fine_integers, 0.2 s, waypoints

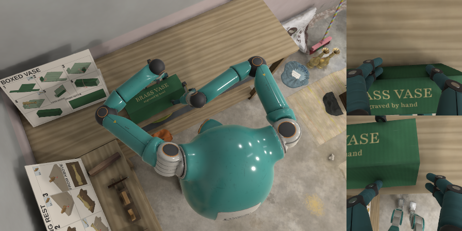R 387 91 56, 45 15 -88, 28 -96 -2, 93, tips 0 -56 145, 12 54 147, -12 54 147. L 490 218 77, 18 6 -98, 18 -98 -3, 92, tips 0 55 145, 12 -54 147, -12 -55 147. Base. Camera -94 275 1325, 29 -9 -95, -21 -98 3
38732,9057,5608,-29330,-4166,-7435,9302,0,-5603,14548,1152,5446,14676,-1152,5372,14660,48989,21780,7703,-30720,-2783,-2820,9238,0,5524,14549,1151,-5385,14688,-1152,-5463,14667,0,0,0

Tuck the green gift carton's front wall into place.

40501,9387,5041,-29603,-4081,-7416,9210,0,-5441,14575,1151,5484,14676,-1152,5398,14658,48737,21701,7435,-30782,-2746,-2676,9213,0,5526,14542,1152,-5376,14698,-1152,-5520,14700,8,62,1
